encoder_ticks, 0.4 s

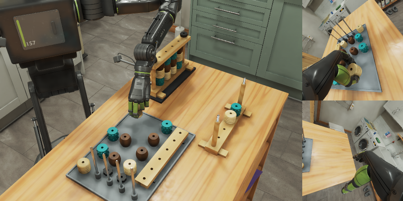R joints 91 33 -55 87 -121 100 -138, 579 -180 341, 0 0 -100, 100 0 0, 96, tips 15 -12 123, 21 106 124, 4 106 125, -13 107 122, -28 104 102. L joints 100 79 -118 124 68 -39 22, 411 271 79, 0 0 -100, -85 53 0, 35, tips 15 -20 124, 24 -70 126, 6 -70 125, -9 -40 59, -21 -39 54. Torso joints 454. Base. Camera 1302 27 938, -71 24 -66, 34 94 -2
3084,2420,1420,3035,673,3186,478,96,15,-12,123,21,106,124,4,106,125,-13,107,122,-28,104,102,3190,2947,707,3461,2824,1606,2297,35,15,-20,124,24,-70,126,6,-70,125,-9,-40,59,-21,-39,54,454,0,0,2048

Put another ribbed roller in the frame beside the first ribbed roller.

3080,2422,1420,3038,672,3184,479,96,15,-12,123,21,106,124,4,106,125,-13,107,122,-28,104,102,3227,2972,727,3321,2951,1580,2194,21,16,-32,122,23,-63,124,6,-63,123,-10,-42,56,-21,-40,52,456,0,0,2048
